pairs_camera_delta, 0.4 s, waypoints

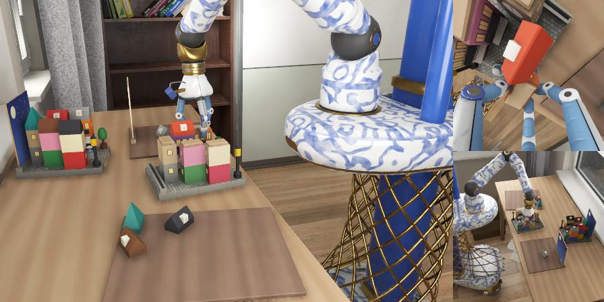R -76 -59 1062, 5 94 33, -38 -29 88, 31, tips 0 -36 147, 15 10 145, -15 9 146. Base. Camera 447, -1 -93 -37

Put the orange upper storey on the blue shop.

position x=+0 y=+3 z=+1 rotation rx=+0.2 ry=+0.0 rz=+0.1 grip=+8 thumb thumb_x=+0 thumb_y=-1 thumb_z=+0 index index_x=+10 index_y=+3 index_z=+4 middle middle_x=-9 middle_y=+3 middle_z=+3 | base forward=+0 left=+0 turn_left=+0.0
